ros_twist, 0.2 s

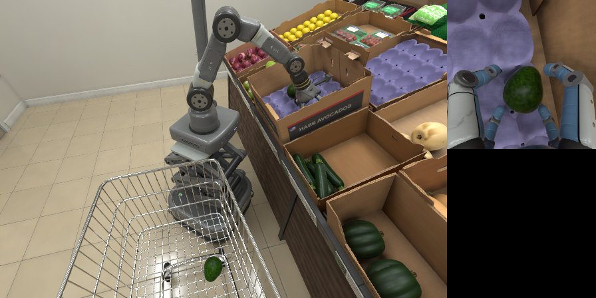R 436 227 382, 48 23 -85, -17 -92 -35, 80, tips 0 -47 123, 48 0 124, 0 47 123, -47 0 123. Camera 523 -606 907, -40 59 -70, 85 52 -4

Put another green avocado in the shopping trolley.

twist: {linear: {x: 0.019, y: 0.010, z: -0.025}, angular: {x: 0.00, y: 0.00, z: 0.00}}
gripper: {position: 0.072}
thumb: {thumb_x: 0.000, thumb_y: 0.017, thumb_z: 0.000}
index: {index_x: -0.022, index_y: 0.000, index_z: 0.000}
middle: {middle_x: 0.000, middle_y: -0.021, middle_z: 0.000}
ring: {ring_x: 0.021, ring_y: 0.000, ring_z: 0.000}
